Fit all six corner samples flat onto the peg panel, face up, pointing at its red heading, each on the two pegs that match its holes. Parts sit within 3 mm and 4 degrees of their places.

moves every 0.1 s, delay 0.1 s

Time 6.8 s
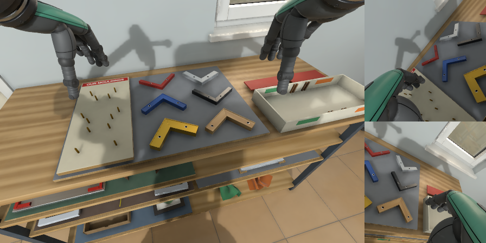C546 R541539325500600501513499599096t515488623i521606624m504606625r487607622l472604602e610520266 L453544328501600500487500401096t515512623i521394624m504394625r488393622l472396602e380535273 E507538

hold
E490500
E465499
E435499
E414498
E415498
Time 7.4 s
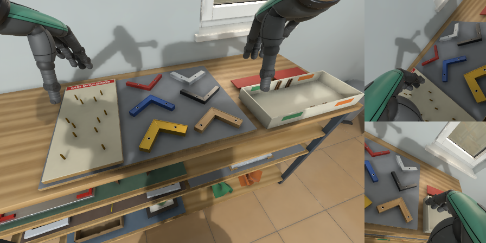C546 R530539329500600501502499600096t515488623i521606624m504606625r487607622l472604602e606520277 L443544323501600500498500400096t515512623i521394624m504394625r488393622l472396602e376535260 E501538

E438499
hold
hold
hold
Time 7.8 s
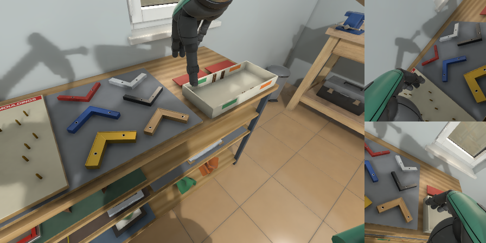C545 R501539334500600501473499596096t515488623i521606624m504606625r487607622l472604602e588520307 L419544303501600500527500404096t515512623i521394624m504394625r488393622l472396602e373536223 E484537

hold
hold
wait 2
B500499503
B501497510
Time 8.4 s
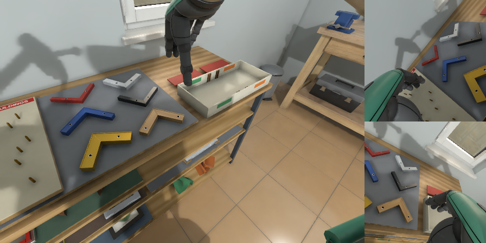C545 R499539334500600501472499596096t515488623i521606624m504606625r487607622l472604602e587520308 L418544302501600500528500404096t515512623i521394624m504394625r488393622l472396602e373536221 E483537

B503493520
B505490529
L501500501 B506488538
B506485546
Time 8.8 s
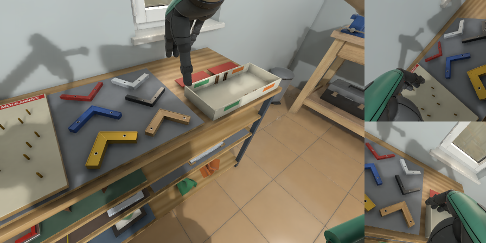C545 R499539334500600501472499596096t515488623i521606624m504606625r487607622l472604602e588520307 L418544302501600500528500404096t515512623i521394624m504394625r488393622l472396602e373536223 E483537

B507483554
R500499499 B509480560
B511479567
B511477572
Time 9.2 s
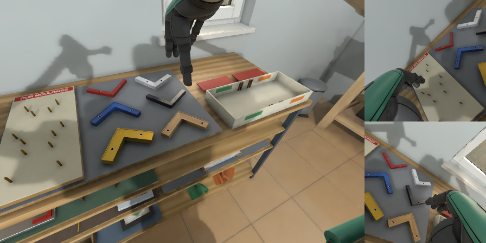C545 R499539334500600501472499596096t515488623i521606624m504606625r487607622l472604602e588520306 L418544302501600501528500404096t515512623i521394624m504394625r488393622l472396602e372536224 E483537

B512476577
B512474580
B513473583
B513473585
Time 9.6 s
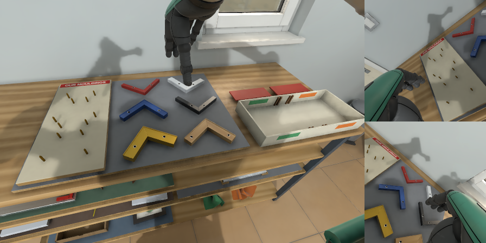C545 R499539334500600501472499596096t515488623i521606624m504606625r487607622l472604602e588520305 L418544302501600500528500404096t515512623i521394624m504394625r488393622l472396602e372536224 E483537

B514473586
B514473586
B513473584
B512474581
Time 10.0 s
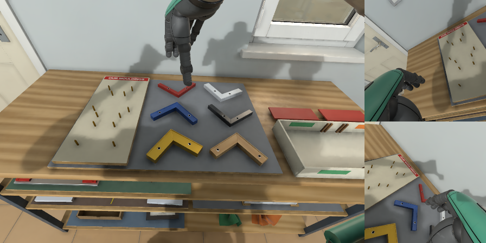C545 R499539334500600501472499596096t515488623i521606624m504606625r487607622l472604602e588520304 L418544302501600500528500404096t515512623i521394624m504394625r488393622l472396602e372536224 E483537

B512475578
B512477574
B511478569
B509480562
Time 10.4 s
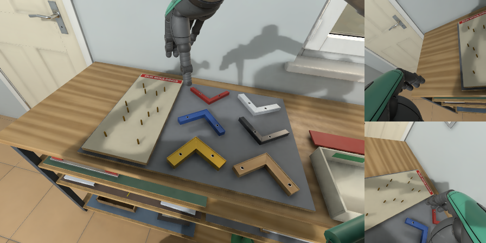C545 R499539334500600501472499596096t515488623i521606624m504606625r487607622l472604602e588520305 L418544302501600500528500404096t515512623i521394624m504394625r488393622l472396602e372536224 E483537

B508482556
B507485548
B506487540
B504490531
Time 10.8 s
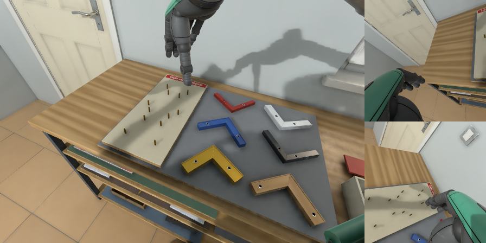C545 R499539334500600501472499596096t515488623i521606624m504606625r487607622l472604602e587520306 L418544302501600500528500404096t515512623i521394624m504394625r488393622l472396602e372536223 E483537

B503492523
B502495514
hold
hold
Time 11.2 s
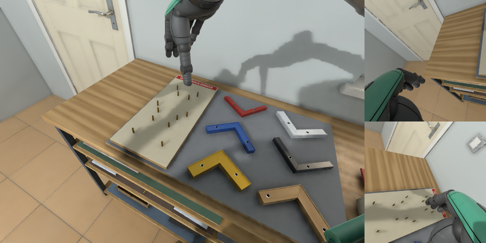C545 R499539334500600501472499596096t515488623i521606624m504606625r487607622l472604602e587520308 L418544302501600500528500404096t515512623i521394624m504394625r488393622l472396602e373536221 E483537

hold
hold
hold
hold
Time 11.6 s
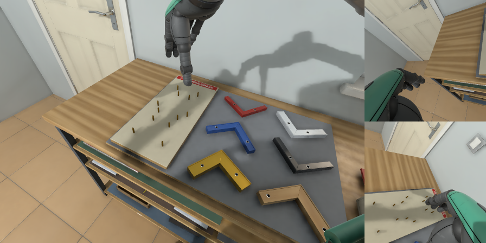C545 R499539334500600501472499596096t515488623i521606624m504606625r487607622l472604602e587520308 L418544302501600500528500404096t515512623i521394624m504394625r488393622l472396602e373536221 E483537

R500504500e497510504 L500504500e500507502
R499511501e493528510 L500511501e500519507
R499521502499500500500e490542514 L499521502499500500500e499530510
R500527503e489548515 L499527502e499535511
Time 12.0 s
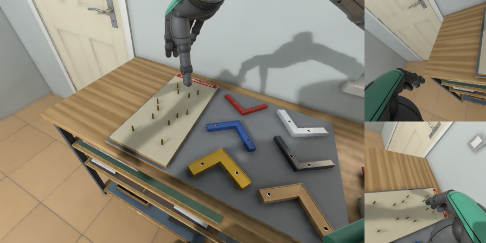C545 R499540334500600501472499596096t515488623i521606624m504606625r487607622l472604602e586523309 L418545301501600500528500404096t515512623i521394624m504394625r488393622l472396602e373536222 E483537

R500530502e488550515 L500530501e498538510
R500526500e488546514 L500526500e498536510
R500522499e488542513 L500522499e498533511
R500519498e487539513 L501519498e499532512
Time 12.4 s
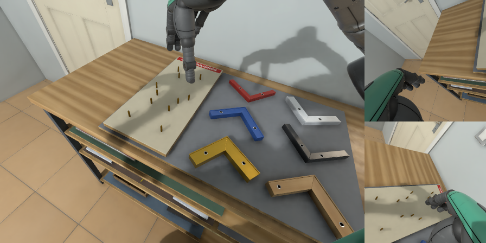C548 R501540328500600500472500596096t515488623i521606624m504606625r487607622l472604602e584530309 L419544296501600500528500404096t515512623i521394624m504394625r488393622l472396602e374539220 E483537

R501515498e487533512 L501515499e499529514
R501507498501500500500e490520510 L501508498e499524516
R501500498 L501501498500500500500e500514512
hold
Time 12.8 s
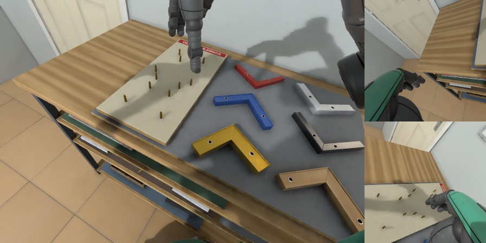C551 R503534323500600501472499596096t515488623i521606624m504606625r487607622l472604602e581533309 L421539291500600500528500404096t515512623i521394624m504394625r488393622l472396602e375540221 E483537

hold
L500501499500500500500
hold
hold
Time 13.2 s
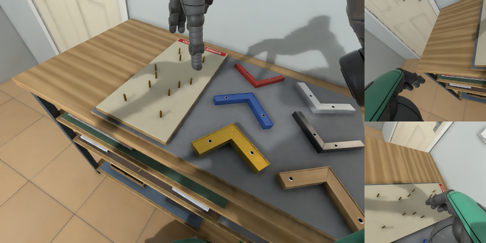C551 R503534323500600501472499596096t515488623i521606624m504606625r487607622l472604602e580533309 L421539291501600501528500404096t515512623i521394624m504394625r488393622l472396602e375542223 E483537

Ri501500500r500492501l500499501
Ri502500500m501500500r500462496l502480507
Rm502500500r502438471l505448498
Ri502500500m502500500r502448450l507438471
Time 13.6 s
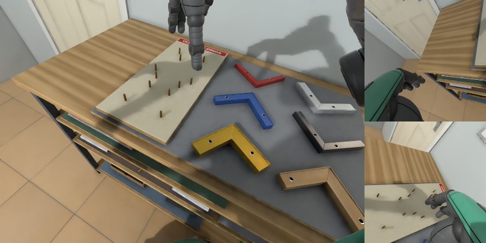C551 R503534323500600501472499596096t515488623i523605624m505606625r487579621l473591608e580533309 L421539291501600500528500404096t515512623i521394624m504394625r488393622l472396602e375542222 E483537

Rr503475452l505460452
Rr501496474
Rl500501483
Rr500500498l501500498
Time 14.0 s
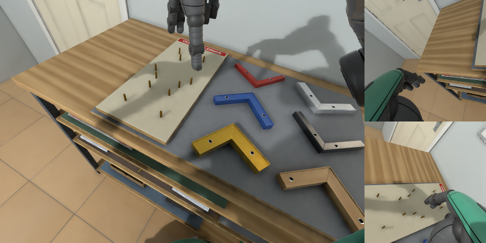C551 R503534323500600501472499596096t515488623i524605624m506606625r490540568l478538563e580533309 L421539291501600500528500404096t515512623i521394624m504394625r488393622l472396602e375542222 E483537

R504503501500503500500t500505501i500491501m500494500r500500499l500501498e505498498
R512508502500510500500t500511501i500486501m500489500e513495495
R523516503500519500500t500511501i500487500m500488500e522492490
R534523505500527499500t500513500i500489500m500488500e531486484
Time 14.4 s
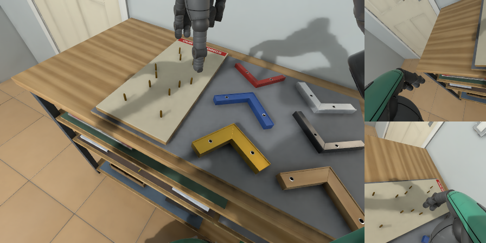C551 R506536324500600501482499598085t515496624i524594626m506598625r490540566l478539560e583532308 L421539291501600500528500404096t515512623i521394624m504394625r488393622l472396602e375541222 E483537

R541527507500532499500t500512500i500488500m500488500e535481479
R543528507500534500500t500513500i500488500m500488500e532482478
R542529507499535500500t500512500i500490500m500488500e527482479
R542529507499535500500t500510500i500495500m500494500e522483480 L500500500
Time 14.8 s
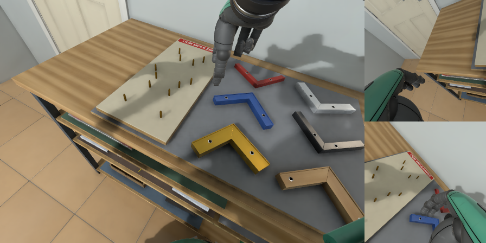C551 R523548326500600501527499596055t515511624i524579625m506583625r490540566l478539560e596526300 L421539291501600500528500404096t515512623i521394624m504394625r488393622l472396602e375542223 E483537

R542528508500534499500t500503500i500497500m500495500e518483482
R543529507500534499500t500502500m500496500e515488484
R543527507500535499500t500502500i500497500m500497500r500500499e512490486 Le500499500
R542524507500535499500t500511498i499494499m500495498r500500497l501500498e510491487
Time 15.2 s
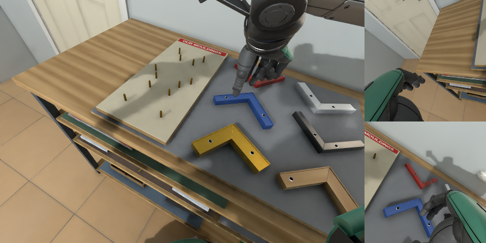C551 R541560330500600500570500571043t515517624i524575625m506576625r490540566l478539560e604520292 L421539291501600500528500404096t515512623i521394624m504394625r488393622l472396602e375542222 E483537

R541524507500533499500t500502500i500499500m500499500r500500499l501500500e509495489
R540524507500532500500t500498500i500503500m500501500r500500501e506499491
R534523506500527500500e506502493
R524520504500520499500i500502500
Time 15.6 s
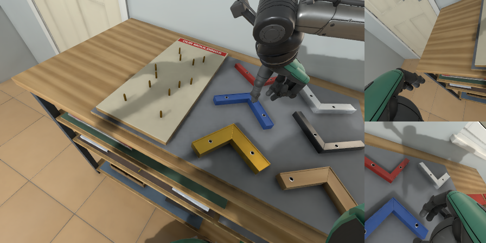C551 R557570332499600500595501531039t515520624i524574625m506574625r490540566l479539559e609518287 L421539291501600500528500404096t515512623i521394624m504394625r488393622l472396602e375541222 E483537

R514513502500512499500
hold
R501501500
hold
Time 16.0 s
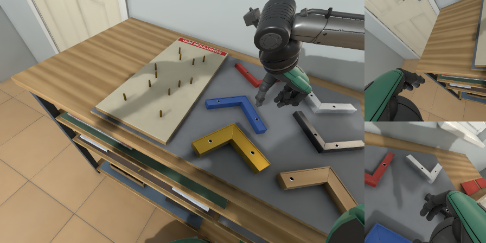C551 R563575333500600500599500517041t515519624i524575625m506575625r490540566l479539560e610519286 L421539291501600500528500404096t515512623i521394624m504394625r488393622l472396602e375541222 E483537

hold
R495505499
R490511498499499500500
R488513497499498500500
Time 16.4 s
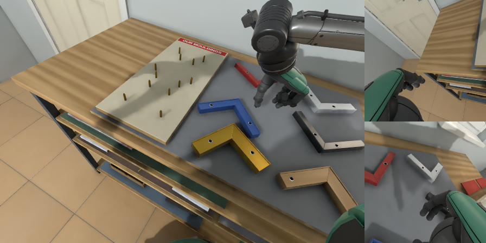C551 R561576333500600500599500517041t515519624i524575625m506575625r490540566l479539560e609519287 L421539291501600500528500404096t515512623i521394624m504394625r488393622l472396602e375541222 E483537

R488513497500498500500
R488513497500498500500
R489513497500498500500t500502500i500498500m500498500
R493513498t500505500r500500499l500500499
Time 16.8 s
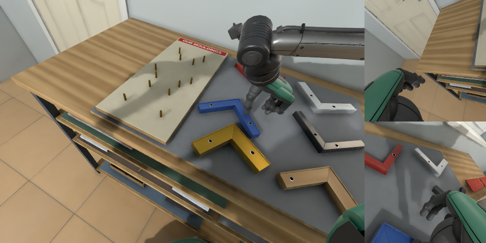C551 R556582332501600499598500520041t515519624i524575625m506575625r490540566l479539560e606519290 L421539291501600500528500404096t515512623i521394624m504394625r488393622l472396602e375541222 E483537

R498513499t500501500r499500500l500499500
R501516499r499500500
R503519500t501503501i500498500m500498500r500500499l500500499
R503519500t501508500i499495499m500495499r501500497l501500497
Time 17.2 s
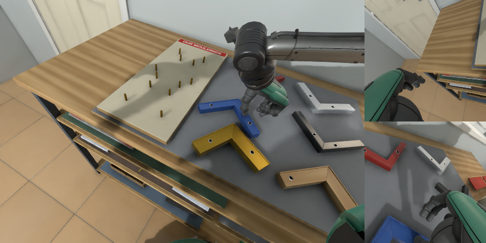C551 R555583333499600501598501521034t515524622i524573625m506573625r489540566l479539560e605520293 L421539291501600501528500404096t515512623i521394624m504394625r488393622l472396602e376542223 E483537

Rt502515498i499491499m500492498
Rt502515498i499492499m500493498r500500497l501500497
Rt502514498i500494499m500495499r500500497
Rt502515498i500496499m500496499r500500497l500500498
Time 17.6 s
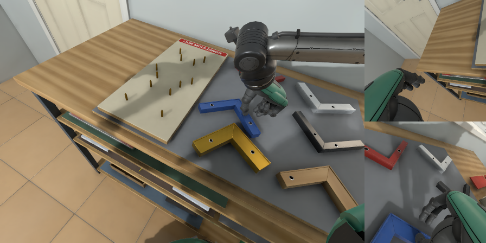C551 R554583332497600501598502521021t515529622i523564624m506565623r490540562l479539556e606520292 L421539291501600501528500404096t515512623i521394624m504394625r488393622l472396602e376542223 E483537

Ri500497499m500497499r500500497l500500498
R506517501t501510498i500497499m500497499r500500497l500501498
Rt500506500m500497500r500501497l500501498
Rl500501498
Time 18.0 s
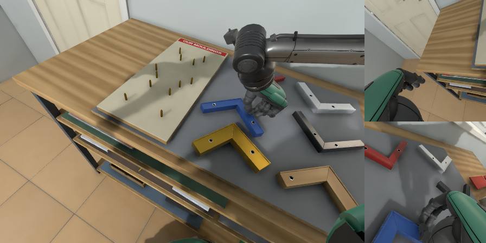C551 R555584332499600501598501521000t517546616i523560623m506561622r491540559l479540553e605520292 L421539291501600501528500404096t515512623i521394624m504394625r488393622l472396602e376541223 E483537

Rt499493505
Rt498487507i500501501m500501501r499502499l500501499
Rt498481508i500504501m500503501r499502500l500501500
Rt498479509m500503501r499501502l500500502
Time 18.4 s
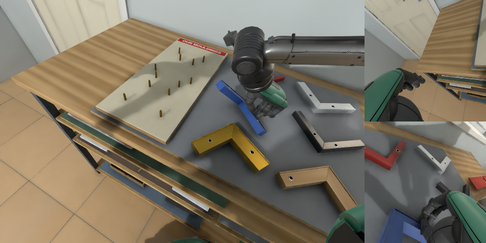C551 R555585332500600501598500520000t518552614i523562624m506562624r490541557l478541552e605520292 L421539291501600501528500404096t515512623i521394624m504394625r488393622l472396602e375541223 E483537

Rr500500503l501499503
Rr500499503
hold
Rr500500501l500500501
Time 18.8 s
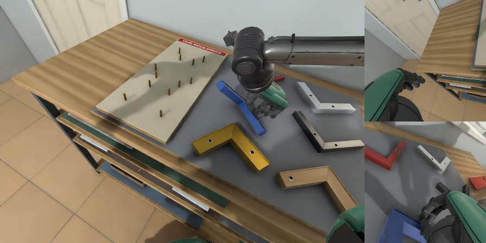C551 R555585332500600501598499520000t518552615i523565624m506565624r490541560l479540554e605520292 L421539291501600501528500404096t515512623i521394624m504394625r488393622l472396602e375541223 E483537

Rr500500501
hold
R500501502500500500500
hold
Rt498484506
